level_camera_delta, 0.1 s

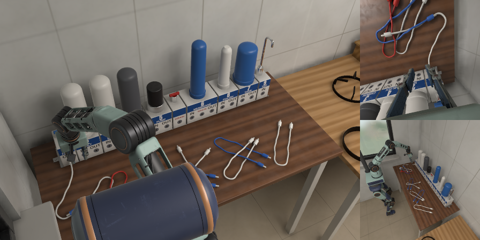R -399 1140 857, -10 97 20, -91 -1 -41, 36. Base. Camera 1298, -1 74 68, 100 1 0

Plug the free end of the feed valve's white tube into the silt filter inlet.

R523474484494500497500 B500500500
